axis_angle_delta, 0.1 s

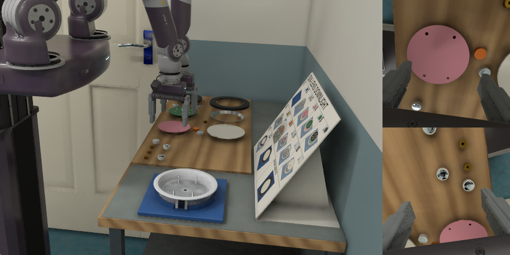R 331 106 95, 0 -1 -100, -99 10 0, 94. L 344 238 90, 0 0 -100, 100 -7 0, 94. Base. Camera 527 -1125 553, -9 93 -36, 99 11 4

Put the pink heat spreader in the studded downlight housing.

right position: -0.7 4.6 -0.8; rotation: 0.99 0.08 0.10 0.7
left position: -0.4 4.3 -0.4; rotation: -0.04 0.03 -1.00 2.0
base: 0.0 0.0 0.0
